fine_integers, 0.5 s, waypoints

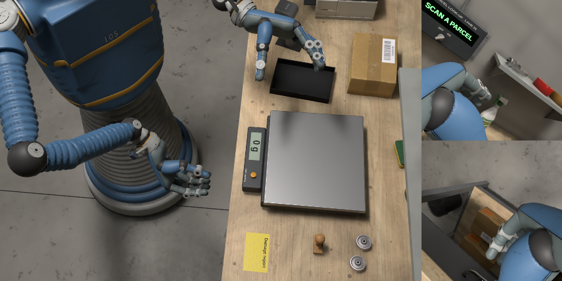R 643 -17 104, 80 60 -8, 12 -29 -95, 52, tips 26 36 198, 37 113 200, 7 114 199, -22 115 194. L 695 308 525, 84 -44 -32, -48 -88 -4, 154, tips 26 17 196, 37 -167 199, 7 -168 200, -22 -169 194. Camera 1395 -444 1809, -44 28 -86, 62 79 -6
64323,-1747,10359,-16587,5234,-9281,5172,2620,3610,19793,3679,11339,19984,722,11406,19950,-2182,11489,19370,69495,30800,52475,22830,-6174,16576,15360,2642,1728,19639,3711,-16702,19851,704,-16764,19956,-2208,-16857,19365

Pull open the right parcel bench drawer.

64061,2763,4589,-16435,6830,-5687,5210,2594,3578,19806,3676,11361,19988,726,11413,19945,-2184,11482,19374,69507,30775,52471,22822,-6188,16599,15360,2642,1727,19639,3711,-16702,19851,704,-16764,19956,-2208,-16857,19365
